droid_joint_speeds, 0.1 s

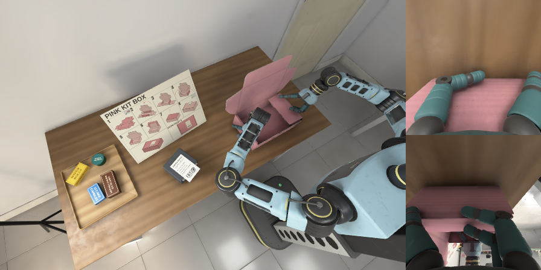R joints 53 53 -54 109 92 -80 -133, 446 -130 84, -2 49 -87, -100 -2 1, 65, tips 19 -92 115, 19 -10 115, -19 -10 116, -19 -93 115. L joints 61 38 -72 104 66 -97 -118, 449 140 6, 1 6 -100, 100 1 1, 66, tips 19 92 115, 19 10 116, -19 10 115, -19 93 114. Torso joints 631. Base. Camera 225 535 898, 36 -21 -91, -48 -88 1

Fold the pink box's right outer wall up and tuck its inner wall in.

[0.34, -0.39, -0.40, -0.02, -0.54, -0.53, 0.41, 0.40, 0.000, 0.000, 0.000, 0.000, 0.000, 0.000, 0.000, 0.000, 0.000, 0.000, 0.000, 0.000, 0.00, 0.00, 0.00, 0.00, 0.00, 0.00, 0.00, 0.41, 0.000, 0.000, 0.000, 0.000, 0.000, 0.000, 0.000, 0.000, 0.000, 0.000, 0.000, 0.000, 0.000, 0.000, 0.000, 0.00]
